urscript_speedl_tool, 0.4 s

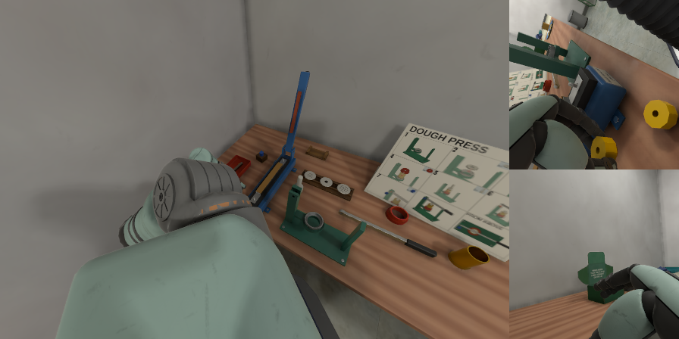R 502 450 -256, 38 47 80, 89 -43 -17, 81, tips 13 -10 103, 18 89 104, 3 90 105. L -112 590 437, 18 93 31, -85 0 52, 19, tips 13 -22 104, 17 -55 105, 3 -54 105. Base. Head 68 46. Camera 643, -5 74 67, 100 7 0

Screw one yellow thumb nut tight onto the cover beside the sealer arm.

speedl(in_tool([0.000, 0.000, -0.001, 0.00, 0.00, 0.00]), a=5) # right
rq_move(0) # right
set_thumb([0.000, 0.000, 0.000]) # right
set_index([0.000, 0.000, 0.000]) # right
set_middle([0.000, 0.000, 0.000]) # right
speedl(in_tool([-0.172, -0.066, -0.086, -0.12, -0.01, -0.33]), a=5) # left
rq_move(241) # left
set_thumb([0.000, 0.000, 0.000]) # left
set_index([0.000, 0.000, 0.000]) # left
set_middle([0.000, 0.000, 0.000]) # left
set_base([0.000, 0.000, 0.000])
set_head([0.00, 0.00])
